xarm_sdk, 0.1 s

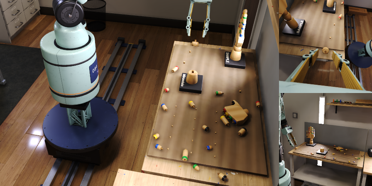R 672 210 74, 0 -48 -87, -100 0 0, 65. Base. Camera 690 -1370 917, -16 75 -64, 98 21 0
arm.set_servo_cartesian([672.1, 209.6, 73.7, -179.7, -29.0, -90.2])
arm.set_gripper_position(314)
base.move(0.0, 0.0, 0.0)

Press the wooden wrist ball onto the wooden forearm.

arm.set_servo_cartesian([672.8, 201.5, 63.7, -179.8, -28.5, -89.7])
arm.set_gripper_position(294)
base.move(0.0, 0.1, 0.0)
